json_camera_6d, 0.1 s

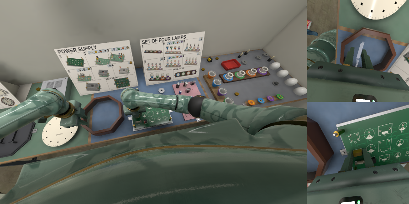R -99 78 630, 0 46 89, 98 -18 10, 30. L -358 95 532, -1 46 89, -21 -87 45, 23. Base. Camera 628, 0 -45 -89
{"right": {"position": [-0.099, 0.078, 0.630], "rotation": [-0.207, -0.870, 0.448, 0.978, -0.182, 0.099], "gripper": 0.030}, "left": {"position": [-0.358, 0.095, 0.532], "rotation": [-0.977, 0.186, -0.106, -0.214, -0.867, 0.450], "gripper": 0.023}, "base": [0.000, 0.000, 0.000]}

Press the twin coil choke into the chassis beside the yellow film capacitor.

{"right": {"position": [-0.087, 0.060, 0.602], "rotation": [-0.207, -0.870, 0.448, 0.978, -0.181, 0.100], "gripper": 0.030}, "left": {"position": [-0.358, 0.095, 0.532], "rotation": [-0.977, 0.186, -0.106, -0.214, -0.867, 0.450], "gripper": 0.023}, "base": [0.000, 0.000, 0.000]}
